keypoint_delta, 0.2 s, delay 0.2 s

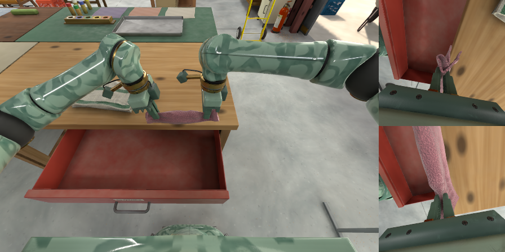R 59 386 327, -3 100 1, 1 -1 100, 8. L -115 385 325, 20 98 0, 0 -1 100, 8. Base. Head 0 54. Camera 1288, 0 81 58, 100 0 0

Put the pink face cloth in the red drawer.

R497584463503499502503500493 L497583462499500493499500502 B500500500 E500500
